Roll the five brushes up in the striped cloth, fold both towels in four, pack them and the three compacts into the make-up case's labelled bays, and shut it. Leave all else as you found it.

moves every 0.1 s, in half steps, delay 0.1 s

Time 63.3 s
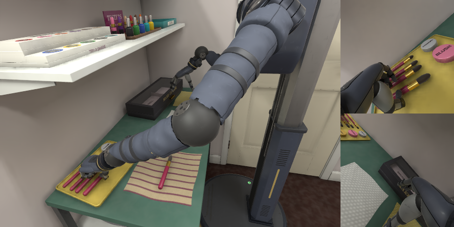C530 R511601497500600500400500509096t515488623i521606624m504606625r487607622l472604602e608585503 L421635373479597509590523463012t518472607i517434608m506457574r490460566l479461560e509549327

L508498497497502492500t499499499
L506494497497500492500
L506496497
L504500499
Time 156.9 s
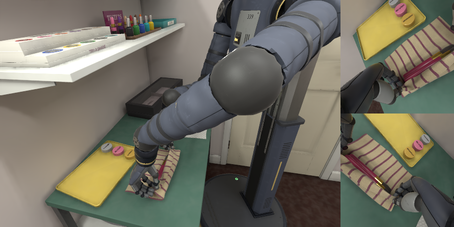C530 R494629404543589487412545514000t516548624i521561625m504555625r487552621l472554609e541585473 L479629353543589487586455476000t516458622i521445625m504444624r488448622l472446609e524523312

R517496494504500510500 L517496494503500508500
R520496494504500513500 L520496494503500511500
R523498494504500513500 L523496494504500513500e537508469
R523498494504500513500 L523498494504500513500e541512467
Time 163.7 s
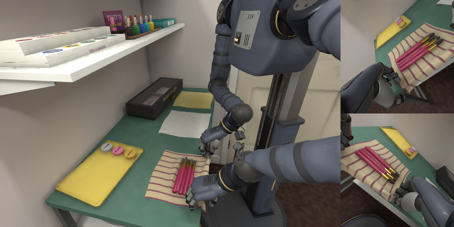C530 R533632393500600500401500517000t516548624i521561625m504555625r487552621l472554609e555588469 L518632340500600500596500472031t515476624i521430625m504430626r488430622l473428610e578529288

hold
hold
L506486494501500507500t500502500i500499500m500498500r500498500l500498500
L511474489503500514500t500507500i500493500m500493500r500493500l500493500
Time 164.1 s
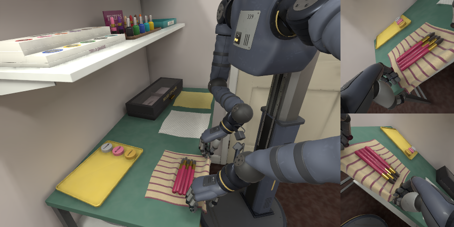C530 R533632393500600500401500517000t516548624i521561625m504555625r487552621l472554609e555588469 L518632340500600500596500472031t515476624i521430625m504430626r488430622l473427610e578529288

L518478490504500521500t500507500r500493500
L520488497506500525500
L523498506507500527500
R500500500 L526504514509500528500
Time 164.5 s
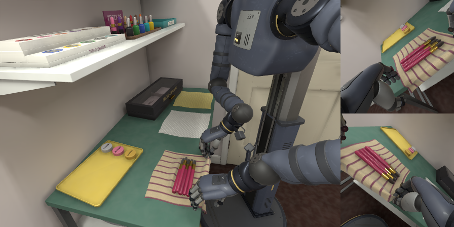C530 R533632393500600500401500517000t516548624i521561625m504555625r487552621l472554609e555588469 L521628338486599503595514473044t515483624i521423625m504423626r488423622l473421610e586526287

L526506522510500530500e506520506
L526506528509500531500
L521506532509500531500
L523510534509500528500
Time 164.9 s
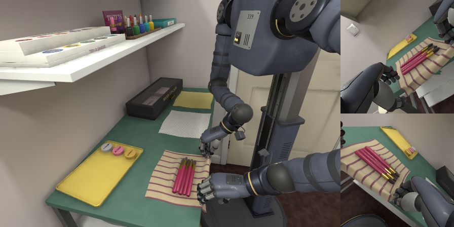C530 R533632392500600500401500517000t516548624i521561625m504555625r487552621l472554609e555588469 L526629343463592510589538475045t515483624i521423625m504423626r488422622l473421610e588532289

L519510532509500528500
L516510530509502528500
L516512530507502530500
L514516531507500530500
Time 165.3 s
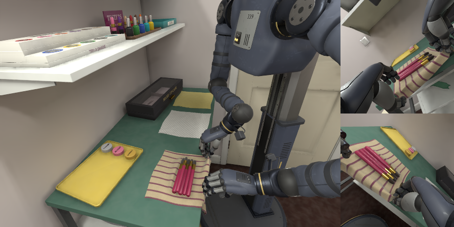C530 R533632392500600500401500517000t516548624i521561625m504555625r487552621l472554609e555588469 L529630349447583515580555477045t515483624i521423625m504423626r488422622l473421610e589540292

L514518534509500528500
L513518535509500528500
L510518532507500527500
L507516530506502523500
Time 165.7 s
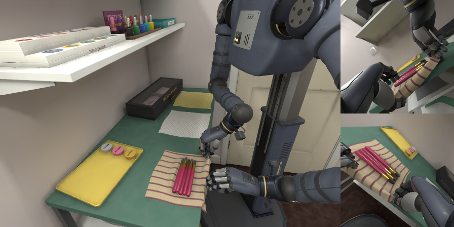C530 R533632392500600500401500517000t516548624i521561625m504555625r487552621l472554609e555588469 L532634358428567521564575481045t515483624i521423625m504423626r488422622l473421610e589555301

L506512523504502516500
L503508517503500511500
hold
L500502503
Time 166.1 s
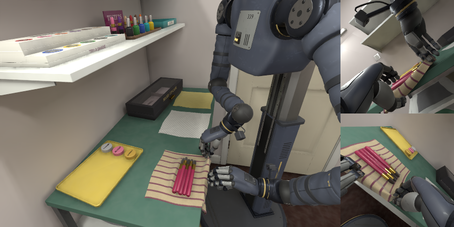C530 R533632392500600500401500517000t516548624i521561625m504555625r487552621l472554609e555588469 L532636362421557523555582483045t515483624i521423625m504423626r488422622l473421610e588561306

hold
hold
L501506501
L500512503
L497518506
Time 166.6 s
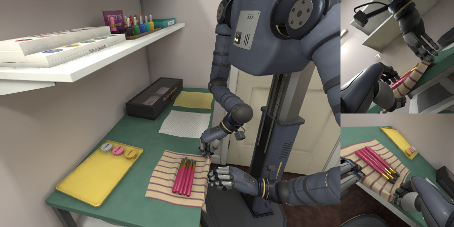C530 R533632392500600500401500517000t516548624i521561625m504555625r487552621l472554609e555588469 L532637362422558523555582483045t515483624i521423625m504423626r488422622l473421610e588562307

L494518506
L492516506
L490510504
L486504506
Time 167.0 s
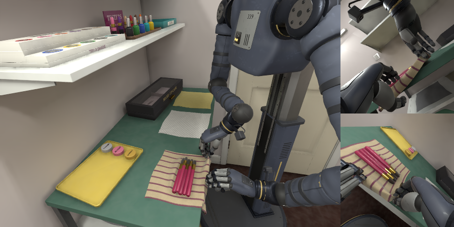C530 R533632392500600500401500517000t516548624i521561625m504555625r487552621l472554609e555588469 L531640363421557523555582483045t515483624i521423625m504423626r488422622l473421610e588564309

L484500507
L482498507
L483500506
L489504503
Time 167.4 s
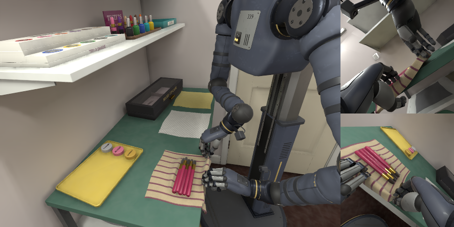C530 R533632392500600500401500517000t516548624i521561625m504555625r487552621l472554609e555588469 L528640365421558523555582483046t515483624i521423625m504423626r488422622l473421610e586565309

L496508501
L499510501
L500510500
L500508500m499503499
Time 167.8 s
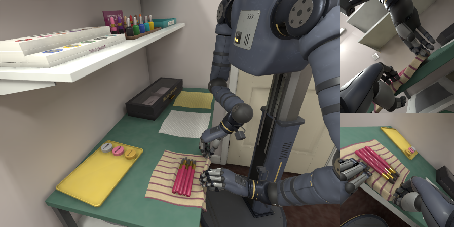C530 R533632393500600500401500517000t516548624i521561625m504555625r487552621l472554609e555588469 L527642365421557523555582483047t515483624i521423625m504420626r488420622l473421610e585567311

hold
Lm499503499r500504499
Lm500503499
Lr499505499
R499500501 L500502497m501503499r499505500
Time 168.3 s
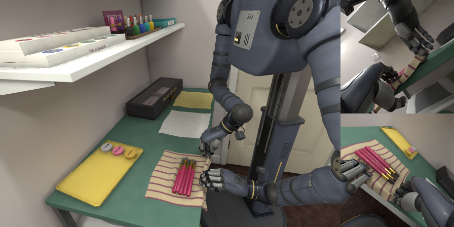C530 R533632393500600500401500517000t516548624i521561625m504555625r487552621l472554609e555588469 L526642366421557523555582483046t515483624i521423625m503422625r488420621l473421610e585567311

R496500501 L496502499
R493500501 L492500503m500499500r500500501
R492500503 L489500503m500499501r500498500
R490502504 L489500503
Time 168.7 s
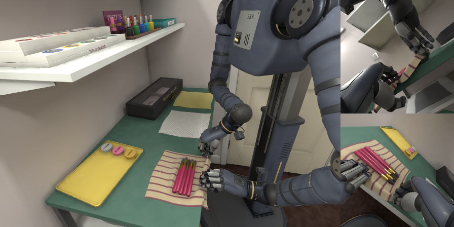C530 R532632393500600500401500517000t516548624i521561625m504555625r487552621l472554609e555588469 L526642365421558523555582483045t515483624i521423625m504424624r487424621l473421610e585567311

R489502503 L489500503
R489502503 L490500504
R492502503 L490500504
R492502503 L489500503
